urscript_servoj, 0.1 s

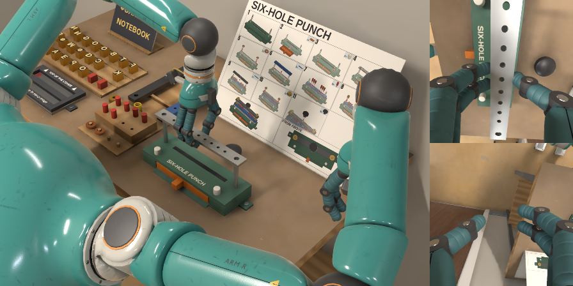R joints 152 112 -93 111 -66 112 109, 382 -413 213, 0 0 -100, -25 97 0, 40, tips 0 -29 146, 12 28 146, -12 28 146. L joints 150 47 -99 105 -59 76 83, 428 1 115, -2 1 -100, 100 3 -2, 21, tips 0 20 145, 12 -18 147, -12 -18 146. Torso joints 349. Base. Camera -252 -721 909, 55 54 -64, 71 -71 1
servoj([2.6600, 1.9582, -1.6190, 1.9424, -1.1544, 1.9573, 1.9034]) # right
rq_move(174) # right
set_thumb([0.000, -0.029, 0.146]) # right
set_index([0.012, 0.028, 0.146]) # right
set_middle([-0.012, 0.028, 0.146]) # right
servoj([2.6142, 0.8148, -1.7195, 1.8281, -1.0249, 1.3270, 1.4413]) # left
rq_move(212) # left
set_thumb([0.000, 0.020, 0.145]) # left
set_index([0.012, -0.018, 0.147]) # left
set_middle([-0.012, -0.018, 0.146]) # left
set_torso([0.349])
set_base([0.000, 0.000, 0.0000])

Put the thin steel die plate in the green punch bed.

rq_move(173) # right
set_index([0.012, 0.028, 0.147]) # right
set_middle([-0.012, 0.028, 0.147]) # right
servoj([2.6121, 0.8115, -1.7316, 1.8325, -1.0283, 1.3126, 1.4409]) # left
rq_move(241) # left
set_thumb([0.000, -0.012, 0.127]) # left
set_index([0.012, 0.009, 0.135]) # left
set_middle([-0.012, 0.007, 0.134]) # left
set_base([0.000, 0.000, 0.0003])
